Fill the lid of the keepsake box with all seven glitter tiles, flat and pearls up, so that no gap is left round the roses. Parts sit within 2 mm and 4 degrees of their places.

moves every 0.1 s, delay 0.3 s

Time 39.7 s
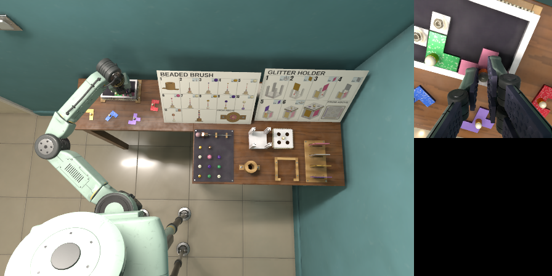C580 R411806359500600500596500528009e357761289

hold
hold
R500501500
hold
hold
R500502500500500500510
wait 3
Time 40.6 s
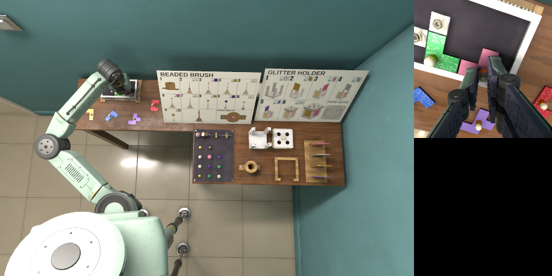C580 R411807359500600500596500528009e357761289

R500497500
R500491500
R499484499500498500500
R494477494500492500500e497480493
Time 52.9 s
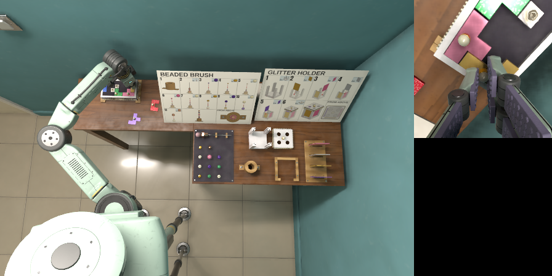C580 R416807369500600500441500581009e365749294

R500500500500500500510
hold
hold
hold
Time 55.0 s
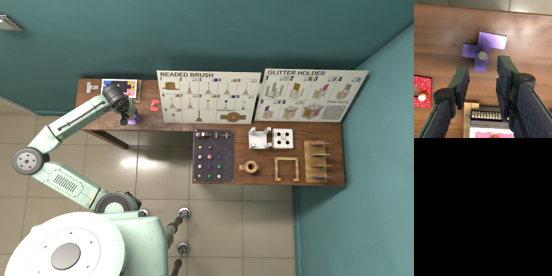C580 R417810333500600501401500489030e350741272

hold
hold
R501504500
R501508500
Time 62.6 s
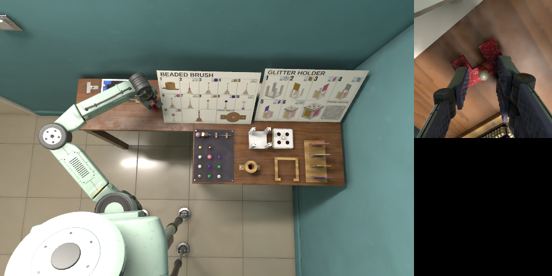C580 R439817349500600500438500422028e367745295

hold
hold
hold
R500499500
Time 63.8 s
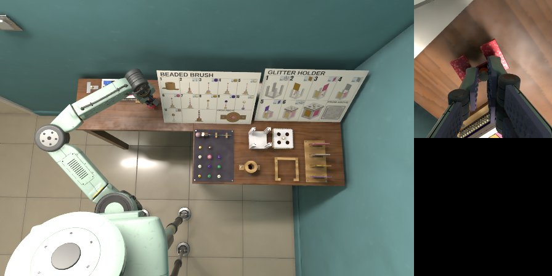C580 R435805352500600500428500431009e366740292

R454491527500547501500e495511499
R454498527501547501500e496512501
R455501526501545500500e497512502
R460501523501540501500e500509504
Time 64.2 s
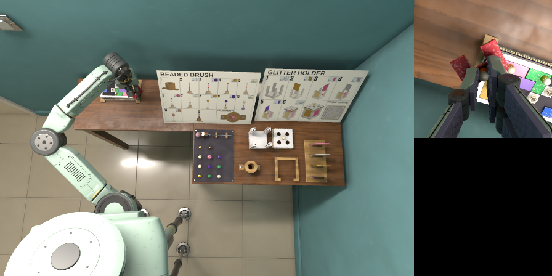C580 R417793362500600499401500486009e363743290

R473504516501528501500e501507504
R486508509500515501500e500506501
R494518504500507501500e498508500
R499526501
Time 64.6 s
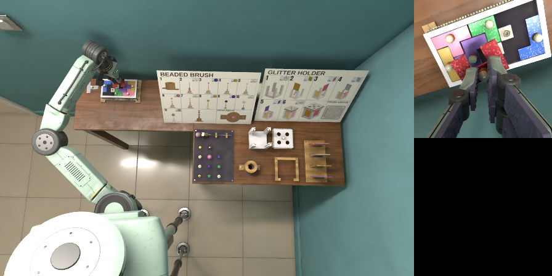C580 R400793372501600500411501545009e362747291

R500524500
R500517500
R500509500
hold
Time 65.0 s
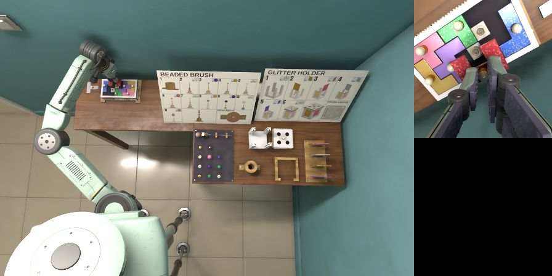C580 R397802374500600500416500554009e361752292

hold
hold
R501500500500498500500
R501501500500496500500
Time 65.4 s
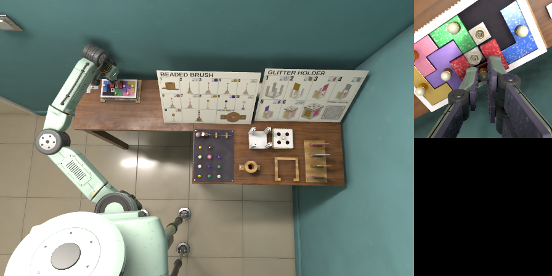C580 R397805374500600500415500553009e361753292

R501502500500496499500
R500503500
R500504500500499500500
R500504500
R500503500
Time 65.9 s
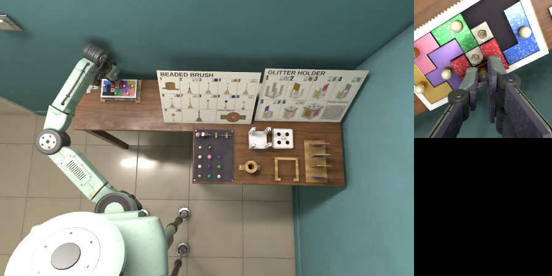C580 R398805374500600500413500550009e361754292

hold
hold
R500500500
hold
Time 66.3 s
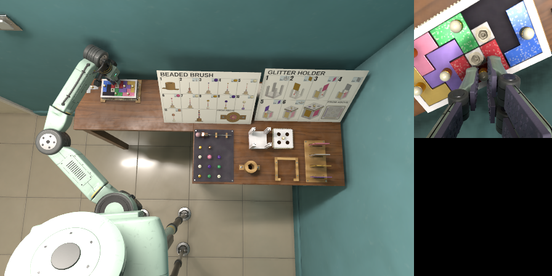C580 R397807374500600500413500549009e361754292

R500500500500500500510
hold
hold
hold
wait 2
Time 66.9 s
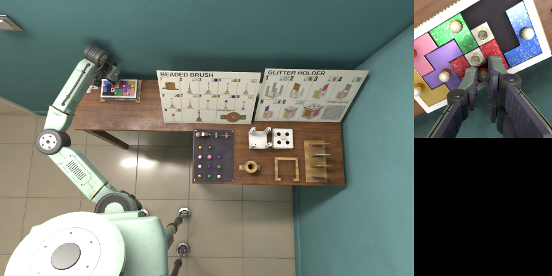C580 R397807374500600500413500549016e361754292

R500497500
R500492500
R499484498e500489497
R496477494
R485477489500501500504
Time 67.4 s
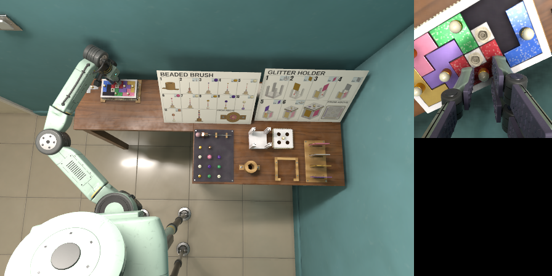C580 R397806374500600500413500549019e361754292

R471484484
R459498485500501500510e481499477
R452511490500502500500e482506479
R450523499500502500500e487512487
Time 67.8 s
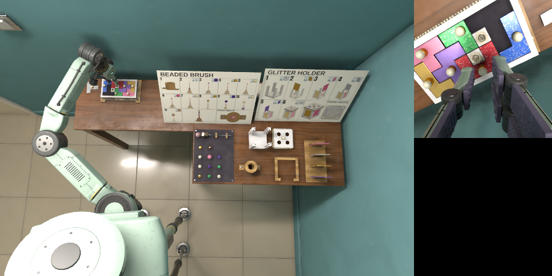C580 R393797370500600500413500550022e357749287

R452531507500502500500e492518494
R461530511e498516502
R474523511
R487513508
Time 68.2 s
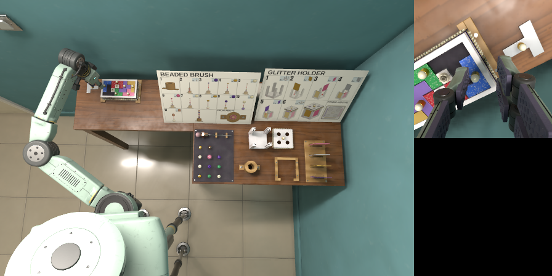C580 R373803368500600500415500552030e351754281

hold
R499501501
hold
hold
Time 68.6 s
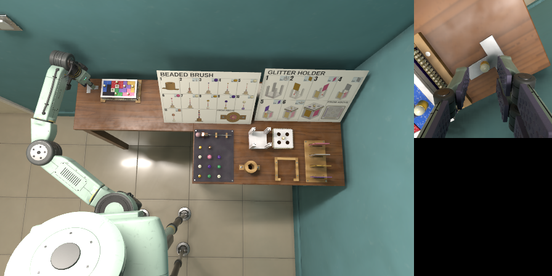C580 R364812372500600500415500553030e352758282

R501503500500501500500
R501507500
R501511500
R501512500
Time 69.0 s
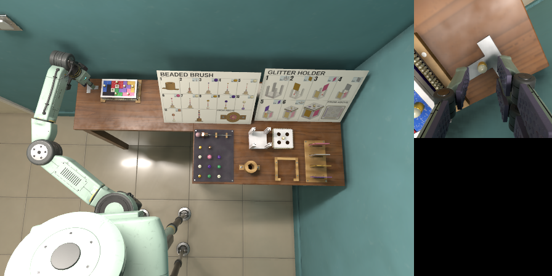C580 R364812372500600500415500553030e352758282

R500509500
R500505499500500500470
R500502500
R500501500
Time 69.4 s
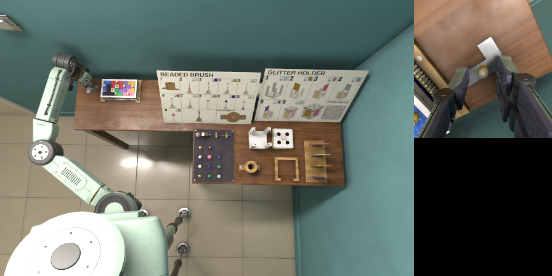C580 R364816372500600500415500553030e352760282

hold
hold
hold
hold
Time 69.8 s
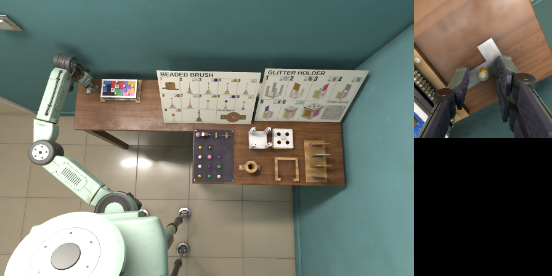C580 R364817372500600500415500553027e352761282

hold
hold
hold
R500499500
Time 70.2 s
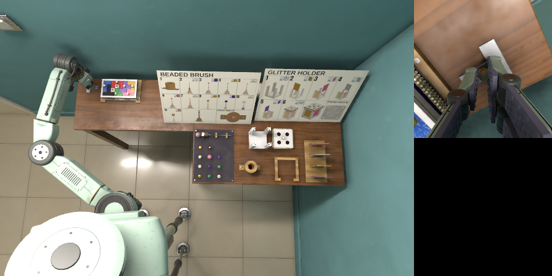C580 R364817372500600500415500553009e351761282

R500492500
R501483500500499500500
R504471499500493500500e503482501
R509464498500484500500e504478501
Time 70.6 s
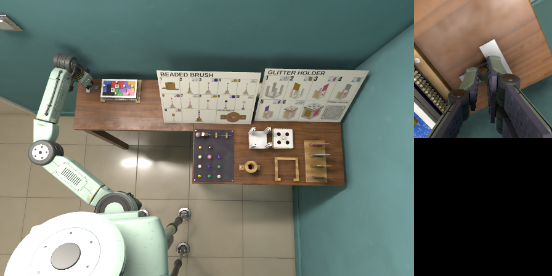C580 R364816372500600500415500553009e352760282

R516461495500471500500e504477500
R522463493500460500500e504478499
R525473493500454500500e504481499
R526483493500451499500e503485498
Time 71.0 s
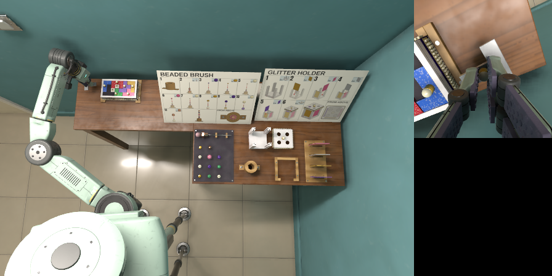C580 R368802370500600500405500532009e353752282

R526493493499451499500e503490499
R526498493499451499500e503492500
R525502493500454500500e502493500
R521506494500460500500e501495499
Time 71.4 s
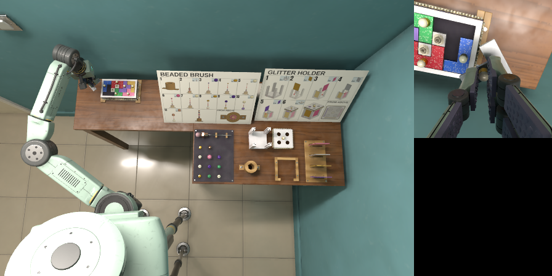C580 R378793367500600500407500464009e354745281

R514516496500473499500e499501499
R507525498500487499500
R502525499500495499500
R500519500500498500500
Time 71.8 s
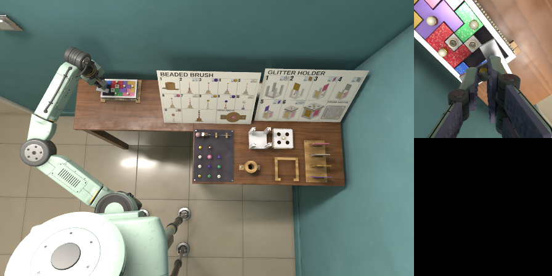C580 R387797365499600500440500420009e355743281

R500510500
hold
hold
hold
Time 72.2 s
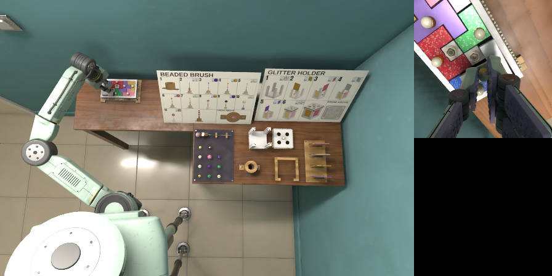C580 R388805365500600500444500417009e354747281

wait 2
R500501500500497500500
R499502500500495500500
R499503500500496500500
R500504500
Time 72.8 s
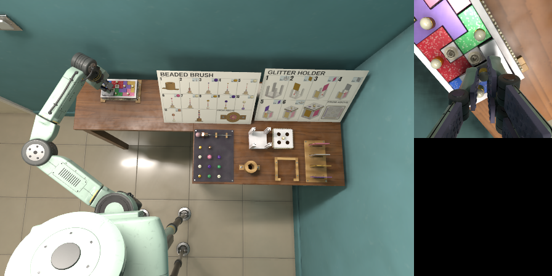C580 R388805365500600500444500417009e353747281

R501504500
R500504500
hold
hold
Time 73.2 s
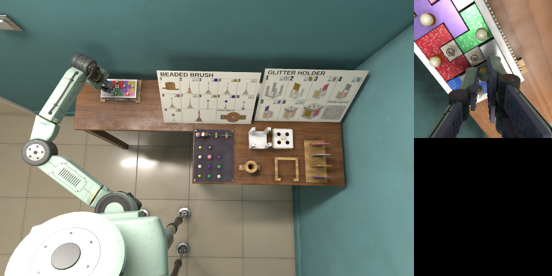C580 R388806365500600500448500414009e353748281

hold
R500500500500500500510
hold
hold
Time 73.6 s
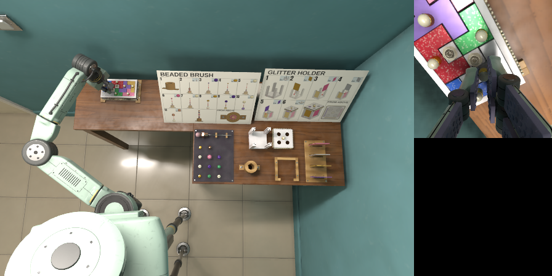C580 R388807365500600500448500414009e353748281

hold
hold
hold
R500496501
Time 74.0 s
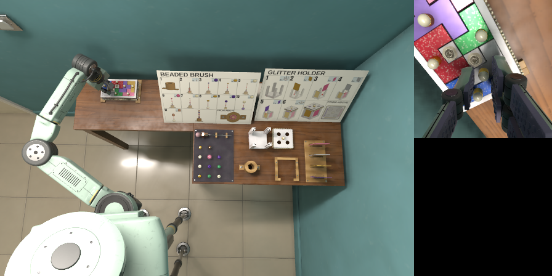C580 R388807365500600500448500414019e353748281

R500488501
R500477499502504501500e501487496
R498467498505510502500e498481488
R495461496510521506507
R492460495516534511500
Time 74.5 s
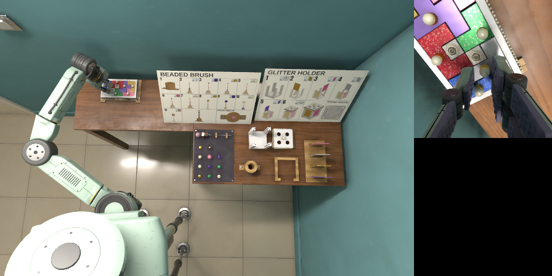C580 R388802365499600501446501416019e354746281

R490461493519543516521e484484461
R489463492519546521500e484486457
R490471492518545526514e484492456
R490484493516543530500e485499458
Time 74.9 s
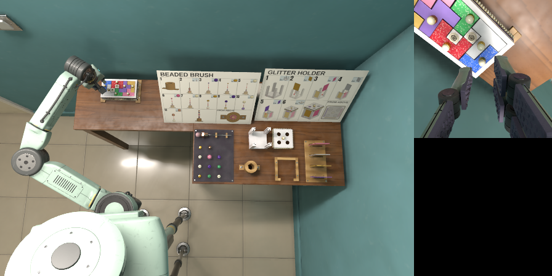C580 R385785363490597524415505448031e349738269

R489494492514540533500e487501458
R490498492513536535500e489502459
R492499493511530532500e490509467
R495500495507520524500e490519481
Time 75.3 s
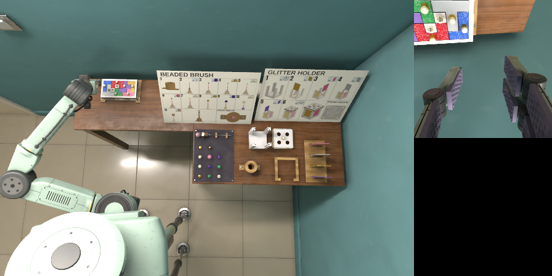C580 R380777359478579557405469506045e343736250

R497500498504510513500e494515492
R499500500501504505500
hold
hold
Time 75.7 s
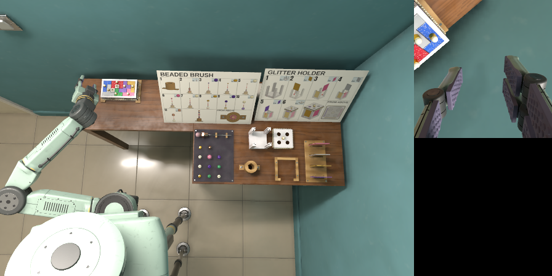C580 R378777357473562573428437528045e339741241

R499500500
hold
hold
hold
hold
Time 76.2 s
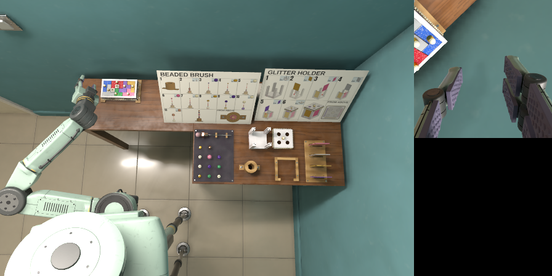C580 R377777357473562573429436528045e339741240

hold
hold
hold
hold
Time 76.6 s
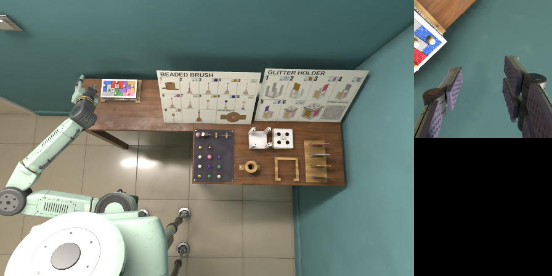C580 R377776357473563573428436528045e339741240

hold
hold
hold
